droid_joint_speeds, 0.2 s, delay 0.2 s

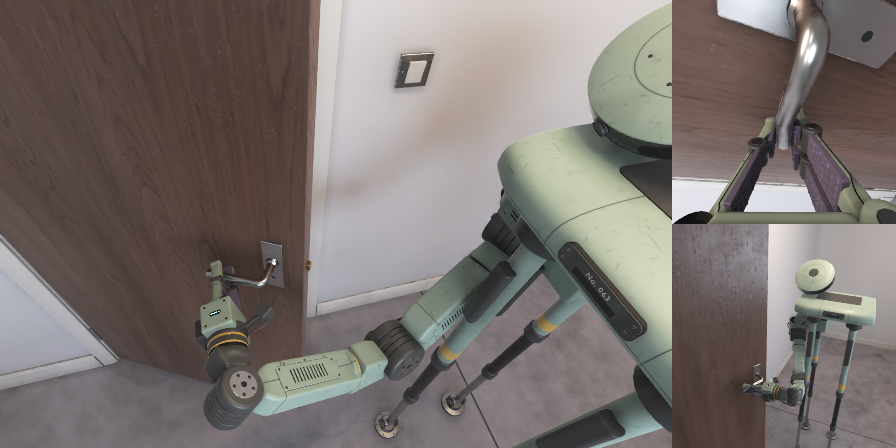R joints -113 58 12 66 80 102 134, 292 621 1008, 99 1 -14, -14 -25 -96, 15. Torso joints 619. Camera -136 567 1638, 60 -24 -76, -28 -96 8

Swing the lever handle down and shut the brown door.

[-0.26, 0.14, 0.56, -0.07, -0.20, 0.03, -0.52, 1.00, -0.004]
